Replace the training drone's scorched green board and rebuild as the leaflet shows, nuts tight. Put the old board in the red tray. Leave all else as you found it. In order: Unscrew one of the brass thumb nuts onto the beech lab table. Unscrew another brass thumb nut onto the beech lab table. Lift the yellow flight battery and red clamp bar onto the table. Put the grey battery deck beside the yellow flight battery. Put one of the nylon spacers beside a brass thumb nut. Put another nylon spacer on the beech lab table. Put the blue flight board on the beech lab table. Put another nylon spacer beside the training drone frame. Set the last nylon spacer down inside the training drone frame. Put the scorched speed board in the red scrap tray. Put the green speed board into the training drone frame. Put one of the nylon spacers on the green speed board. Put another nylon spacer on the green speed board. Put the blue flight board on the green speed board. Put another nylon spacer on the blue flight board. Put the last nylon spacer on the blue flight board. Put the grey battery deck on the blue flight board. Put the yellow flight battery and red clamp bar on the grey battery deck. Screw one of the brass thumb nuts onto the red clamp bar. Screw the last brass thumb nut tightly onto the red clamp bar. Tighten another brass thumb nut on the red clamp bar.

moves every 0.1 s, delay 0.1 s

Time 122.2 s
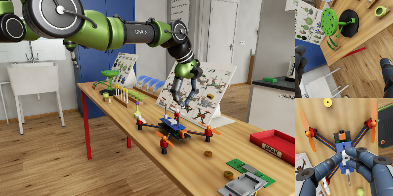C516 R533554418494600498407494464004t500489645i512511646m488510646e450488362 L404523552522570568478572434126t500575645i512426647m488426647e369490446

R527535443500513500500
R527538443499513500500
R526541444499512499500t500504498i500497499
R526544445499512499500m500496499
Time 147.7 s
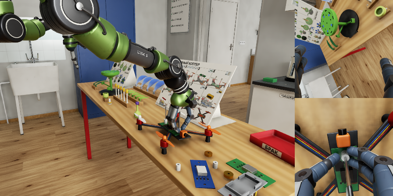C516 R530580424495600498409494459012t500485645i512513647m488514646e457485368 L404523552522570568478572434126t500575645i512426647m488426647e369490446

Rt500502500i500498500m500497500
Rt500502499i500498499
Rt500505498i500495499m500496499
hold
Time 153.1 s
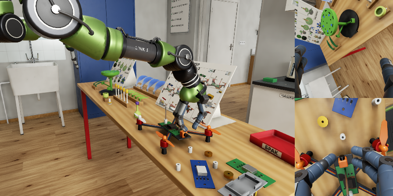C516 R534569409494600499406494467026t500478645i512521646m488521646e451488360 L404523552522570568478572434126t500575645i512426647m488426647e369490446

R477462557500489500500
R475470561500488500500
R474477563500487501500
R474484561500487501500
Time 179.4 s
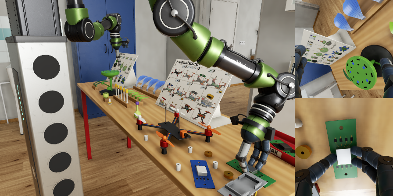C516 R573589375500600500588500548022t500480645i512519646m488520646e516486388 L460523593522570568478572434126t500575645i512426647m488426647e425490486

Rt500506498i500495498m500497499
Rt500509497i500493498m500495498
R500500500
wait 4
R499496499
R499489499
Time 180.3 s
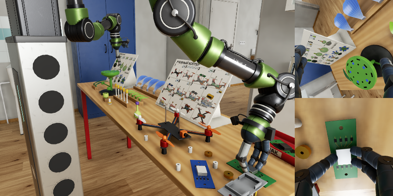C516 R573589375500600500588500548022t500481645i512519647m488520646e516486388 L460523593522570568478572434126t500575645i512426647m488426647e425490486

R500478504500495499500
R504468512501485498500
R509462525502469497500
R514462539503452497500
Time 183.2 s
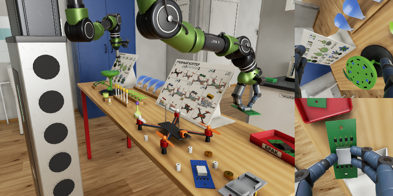C516 R599564441499600500402499482022t500481645i512519647m488520646e507488399 L460523593522570568478572434126t500575645i512426647m488426647e425490486

B463501500
B452501499
B443501499
B437502499
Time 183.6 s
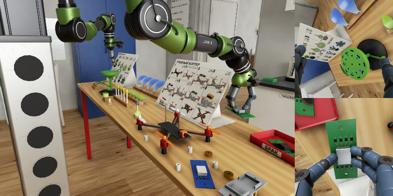C516 R586564432499600500402499482022t500481645i512519647m488520646e491488387 L447523583522570568478572434126t500575645i512426647m488426647e409490474

B433502500
B432502499
B433502499
B438502499
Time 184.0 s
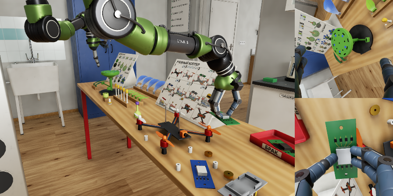C516 R563564415500600500402500483022t500481645i512519647m488520646e469488371 L425523567522570568478572434126t500575645i512426647m488426647e387490458

B444502500
B453501500
R501500500 B464501500
B476500500
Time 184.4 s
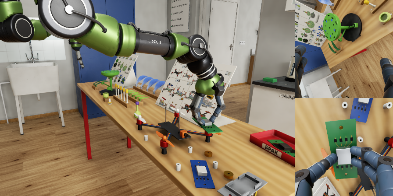C516 R545564402500600500402500483022t500481645i512519647m488520646e453488359 L407522553522570568478572434126t500575645i512426647m488426647e371490447

B489500500
hold
hold
hold
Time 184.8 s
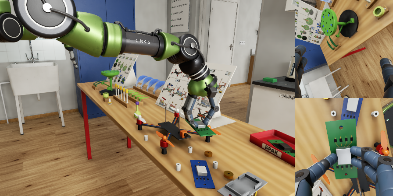C516 R542564399500600500402500483022t500481645i512519647m488520646e451488358 L404523551522570568478572434126t500575645i512426647m488426647e369490445

hold
hold
hold
hold
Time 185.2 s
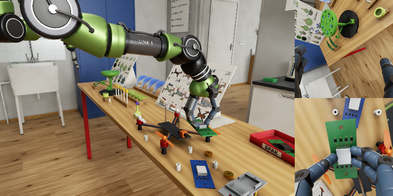C516 R543564400500600500402499483022t500481645i512519647m488520646e451488357 L404523552522570568478572434126t500575645i512426647m488426647e369490445

hold
hold
R498495503500499500500
R495488506500498500500
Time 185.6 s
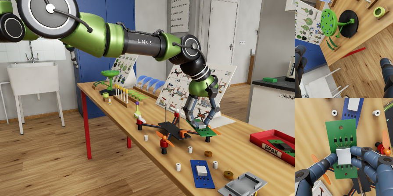C516 R543564399500600500402500483022t500481645i512519647m488520646e451488358 L404523551522570568478572434126t500575645i512426647m488426647e369490445

R490481515500496500500
R486476524500494500500 L498499498
R481474536500491500500
R477473544500488500500
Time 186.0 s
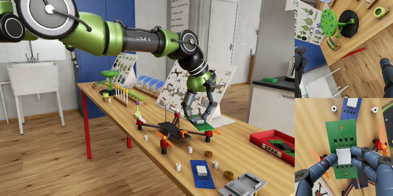C516 R541560403500600500402500480022t500481645i512519647m488520646e449488358 L404523551522570568478572434126t500575645i512426647m488426647e369490445

R474477549500487500500
R474482549500487500500
R477491543501489500500
R481499534501491500500
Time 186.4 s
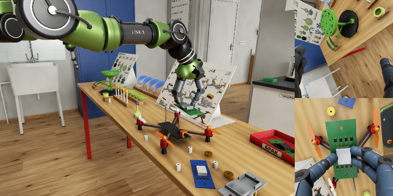C516 R534553417500600499405500468022t500481645i512519647m488520646e448488360 L404523551522570568478572434126t500575645i512426647m488426647e369490445

R488507522501494500500
R493512512
hold
R498506501
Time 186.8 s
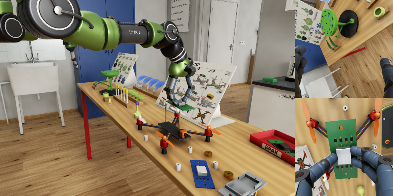C516 R529554426500600500408500460022t500481645i512519647m488520646e449488362 L404523551522570568478572434126t500575645i512426647m488426647e369490445

hold
L499499499
hold
hold
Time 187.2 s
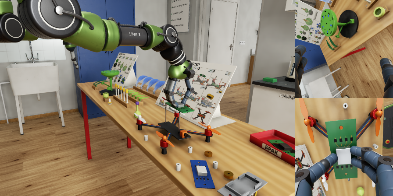C516 R529556426500600500408500460022t500481645i512519647m488520646e449488362 L404523551522570568478572434126t500575645i512426647m488426647e369490445

R498500502
R496501506
R492501513500499500500
R490501517499499500500
R488501519
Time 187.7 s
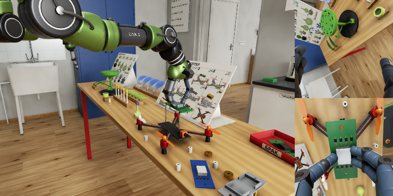C516 R528556428500600500408500460022t500481645i512519647m488520646e449488363 L404523551522570568478572434126t500575645i512426647m488426647e369490445

R489502518
R491502514
R494503509
R496503504
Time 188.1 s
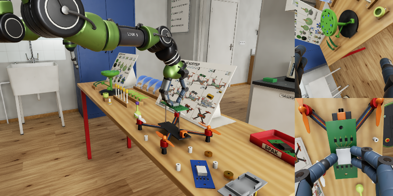C516 R525557433500600499409500459022t500481645i512519647m488520646e449487365 L404523551522570568478572434126t500575645i512426647m488426647e369490445

R498504501
R499503499t500507498m500494498
R500504499
R500504499
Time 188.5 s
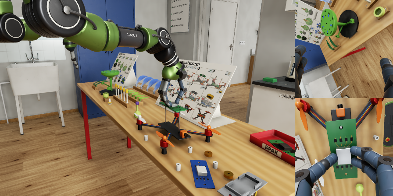C516 R524558435500600499409500459022t500481645i512519647m488519646e450487366 L404523551522570568478572434126t500575645i512426647m488426647e369490445

R500505499
R499505499
R499505499
hold
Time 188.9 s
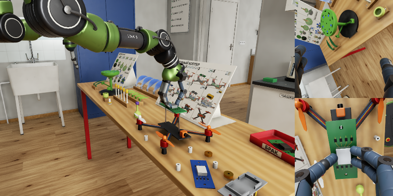C516 R524560435500600499409500459022t500481645i512519647m488519646e450487366 L404523551522570568478572434126t500575645i512426647m488426647e369490445

hold
R500500499
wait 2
R500502499500499500500
R499504499
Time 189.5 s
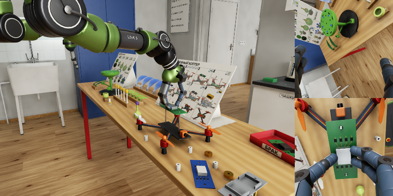C516 R524560435500600499409500459022t500481645i512519647m488519646e450487366 L404523551522570568478572434126t500575645i512426647m488426647e369490445

R499506499
R499506499
R500505499
hold
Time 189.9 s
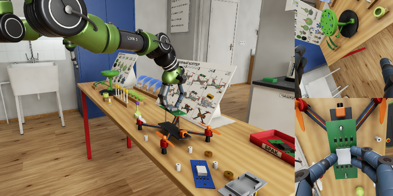C516 R524562435500600499409500458022t500481645i512519647m488519646e450487367 L404523551522570568478572434126t500575645i512426647m488426647e369490445

hold
hold
hold
R499505499
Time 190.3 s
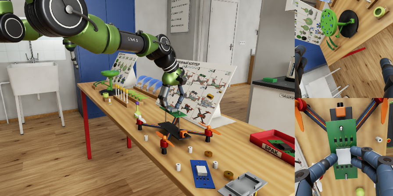C516 R524563435500600499409500458022t500481645i512519647m488519646e450487367 L404523551522570568478572434126t500575645i512426647m488426647e369490445

R499512499
R499520499
R499526499
R499530499500500499500
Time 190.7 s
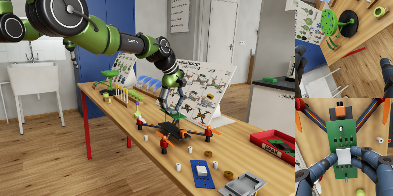C516 R524566435500600499409500458022t500480645i512519647m488519646e451486367 L404523551522570568478572434126t500575645i512426647m488426647e369490445

R499532499
R499530499
R500526499
R499520499
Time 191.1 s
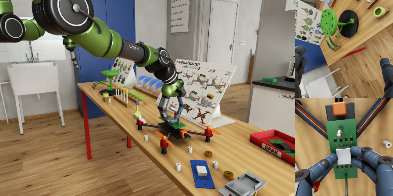C516 R524575435501600499409500458022t500480645i512519647m488519646e453485370 L404523551522570568478572434126t500575645i512426647m488426647e369490445

R499514499
R499508499
hold
hold
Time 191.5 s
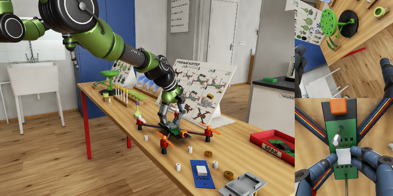C516 R524581435501600499409500458022t500480645i512519647m488519646e455484372 L404523551522570568478572434126t500575645i512426647m488426647e369490445

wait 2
Rt500503499i500497499m500497499
Rt500501500i500500501m500500501
R500499499t500498500i500502500m500502500
Rt500497500i500503500m500503500
Rt500497500i500503500m500503500
Rm500502500
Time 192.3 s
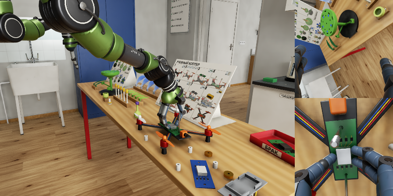C516 R524581435501600499409500458028t500477646i512522647m488523646e456484372 L404523551522570568478572434126t500575645i512426647m488426647e369490445

Rt500498500i500502500
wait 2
R500498499
R500493499m500501500
R500486499
R499476499
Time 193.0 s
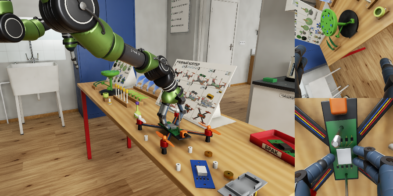C516 R524581435501600499409500458031t500475646i512524647m488523646e455484372 L404523551522570568478572434126t500575645i512426647m488426647e369490445

R499464499
R499455499499500500500
R499449499
R499451499
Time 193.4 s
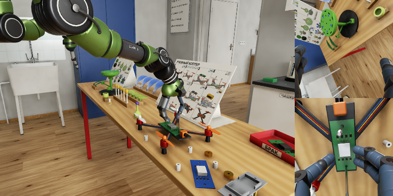C516 R524572435501600499409500458031t500475646i512524647m488524646e452486369 L404523551522570568478572434126t500575645i512426647m488426647e369490445

R499458499
R495471497500499501500
R487487494500496501500
R476505490500494502500
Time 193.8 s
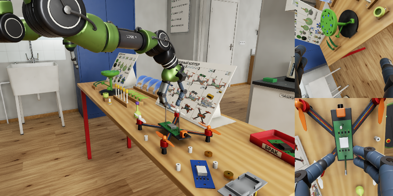C516 R524559435501600498409500458031t500475646i512524647m488524646e449487366 L404523551522570568478572434126t500575645i512426647m488426647e369490445

R466522486500491502500
R460534484500489503500
R455544482499488503500
R455547482499488504500
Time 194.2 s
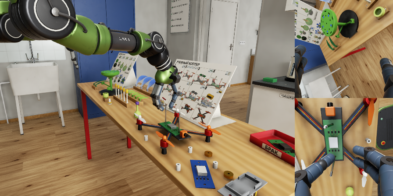C516 R516563432499600498413498451031t500475646i512524647m488524646e444489361 L404523551522570568478572434126t500575645i512426647m488426647e369490445

R458546483499489503500
R466539486500490503500
R474531489500493502500
R483520492500495501500
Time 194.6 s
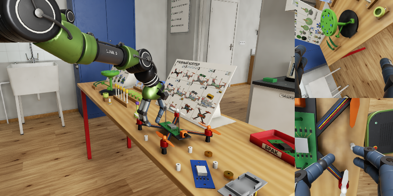C516 R503576427496600496419495441031t500475646i512524647m488524646e439490356 L404523551522570568478572434126t500575645i512426647m488426647e369490445

hold
R495505497
hold
hold
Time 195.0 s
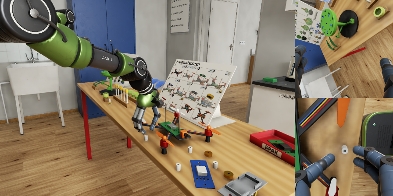C516 R499581425495600496422494438031t500475646i512524647m488524646e438490355 L404523551522570568478572434126t500575645i512426647m488426647e369490445

hold
hold
R500507500t500502500i500498500m500499500
R500514500t500505498i500495498m500496499
R500519500t500501500i500498500m500499500
